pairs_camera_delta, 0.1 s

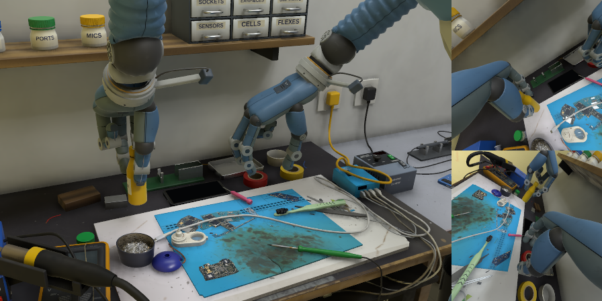R 105 28 1149, -5 88 47, -98 4 -18, 70, tips 27 27 198, 42 122 200, 11 123 200, -18 65 107. L -185 36 973, -4 91 42, 42 39 -82, 29, tips 27 -47 197, 42 -101 199, 11 -101 199, -18 -67 92. Camera 584, 3 -91 -42

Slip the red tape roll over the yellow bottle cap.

R: position x=-21 y=+6 z=+38 rotation rx=+1.2 ry=-2.6 rz=-0.2 grip=-1 thumb thumb_x=+0 thumb_y=+0 thumb_z=+0 index index_x=+0 index_y=+0 index_z=+0 middle middle_x=+1 middle_y=+0 middle_z=+0 ring ring_x=+1 ring_y=+0 ring_z=+0 | L: position x=+0 y=+0 z=+0 rotation rx=-0.1 ry=+0.1 rz=-0.1 grip=-15 thumb thumb_x=+1 thumb_y=-10 thumb_z=-2 index index_x=+0 index_y=+5 index_z=-1 middle middle_x=+0 middle_y=+4 middle_z=-1 ring ring_x=+0 ring_y=-2 ring_z=-1
